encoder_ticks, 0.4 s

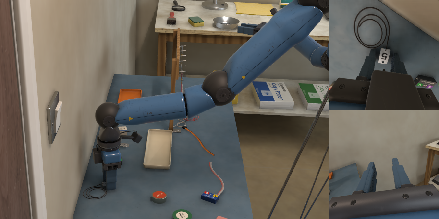R joints 37 9 85 82 -48 98, 629 -422 1008, 98 19 -5, 19 -98 0, 36. L joints 43 36 46 0 -82 11, 480 594 812, 0 0 -100, 81 -58 0, 36. Torso joints 724. Base. Camera -421 1575 1737, 52 -72 -45, -80 -60 4
2469,2152,3013,2984,1498,3165,36,2542,2455,2575,2048,1112,2172,36,724,0,0,2048

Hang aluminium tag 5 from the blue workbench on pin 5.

2468,2153,3013,2983,1498,3165,36,2542,2456,2570,2049,1116,2172,12,724,0,0,2048
